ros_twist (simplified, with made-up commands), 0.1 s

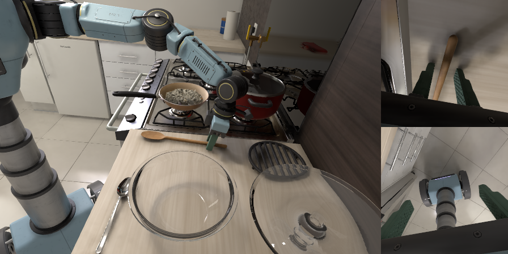R 376 -76 1120, 0 0 -100, 0 -100 0, 110. L 498 498 924, -13 -12 -98, 66 -75 1, 34. Camera 832 62 1383, -57 57 -59, 67 74 7

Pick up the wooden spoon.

right_twist: {linear: {x: 0.000, y: 0.000, z: 0.000}, angular: {x: 0.00, y: 0.00, z: 0.00}}
right_gripper: {position: 0.110}
left_twist: {linear: {x: 0.000, y: 0.000, z: 0.000}, angular: {x: 0.00, y: 0.00, z: 0.00}}
left_gripper: {position: 0.000}
